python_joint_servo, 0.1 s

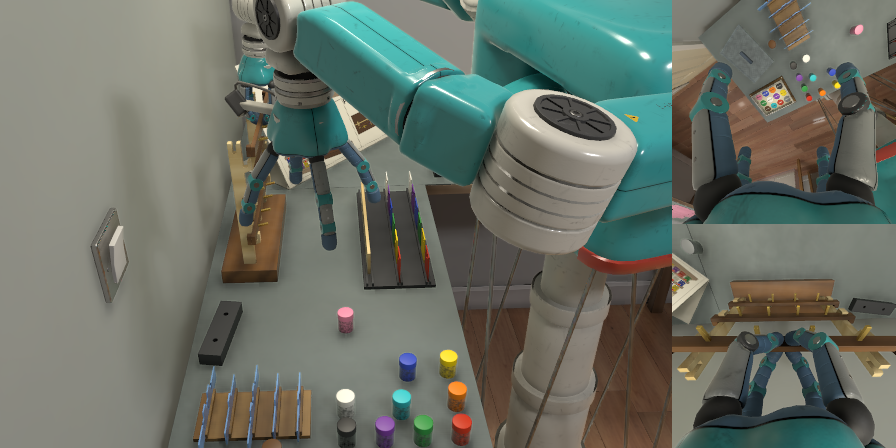R joints 47 87 -50 104 90 -81 0, 419 -465 287, 6 0 -100, 87 48 5, 8, tips 0 -10 122, 11 0 123, 0 11 122, -11 0 123. L joints 91 42 -62 93 -82 102 -19, 456 120 428, 0 0 -100, 1 -100 0, 126, tips 0 73 123, 73 0 123, 0 -73 123, -73 0 123. Torso joints 593. Base. Camera 593 751 812, -21 -82 -54, -96 27 -3
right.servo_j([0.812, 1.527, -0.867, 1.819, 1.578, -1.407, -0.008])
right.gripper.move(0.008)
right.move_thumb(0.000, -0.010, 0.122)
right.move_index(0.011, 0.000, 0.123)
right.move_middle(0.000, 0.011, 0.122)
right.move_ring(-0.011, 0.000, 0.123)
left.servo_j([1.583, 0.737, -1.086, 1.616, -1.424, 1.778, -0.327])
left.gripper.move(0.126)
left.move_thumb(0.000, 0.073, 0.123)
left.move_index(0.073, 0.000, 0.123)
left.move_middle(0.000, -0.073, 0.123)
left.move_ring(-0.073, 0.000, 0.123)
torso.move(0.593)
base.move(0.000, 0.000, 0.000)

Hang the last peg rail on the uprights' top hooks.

right.servo_j([0.827, 1.502, -0.873, 1.787, 1.565, -1.425, -0.026])
right.gripper.move(0.000)
right.move_thumb(0.000, 0.012, 0.106)
right.move_index(-0.020, 0.000, 0.096)
right.move_middle(0.000, -0.019, 0.097)
right.move_ring(0.022, 0.000, 0.097)
left.servo_j([1.582, 0.737, -1.087, 1.614, -1.424, 1.778, -0.329])
